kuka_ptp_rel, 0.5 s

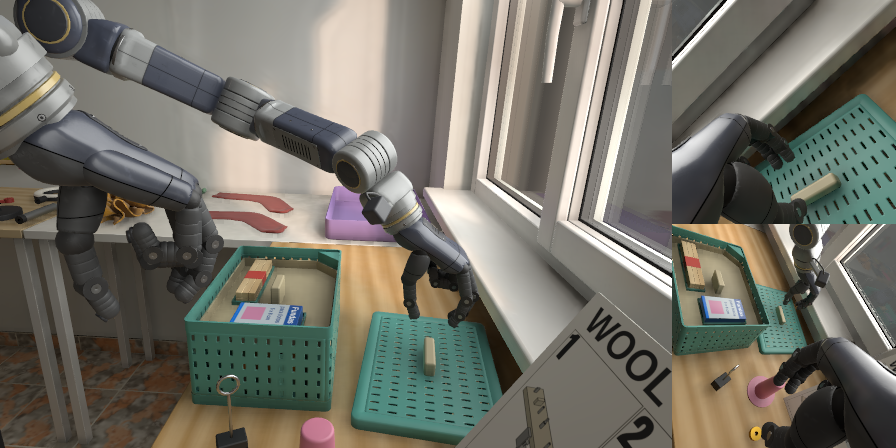R joints 78 55 -74 119 73 -82 -14, 402 -220 252, 0 0 -100, 71 71 0, 38, tips 15 20 124, 24 73 126, 7 73 125, -10 40 66, -22 39 60. L joints 10 66 -84 48 43 -49 43, 676 46 99, -1 0 -100, -99 12 1, 39, tips 15 -20 124, 24 -73 125, 6 -74 126, -10 -40 66, -21 -39 60. Torso joints 647. Base. Camera 560 -504 403, -5 95 -30, 100 6 2

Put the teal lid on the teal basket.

R: PTP_REL {A1 -0.03, A2 0.00, A3 0.01, A4 -0.12, A5 0.02, A6 0.02, A7 -0.07}
R: GRIP(37.8)
L: PTP_REL {A1 -0.82, A2 -0.78, A3 0.08, A4 -1.81, A5 -0.27, A6 1.36, A7 -0.26}
L: GRIP(38.4)
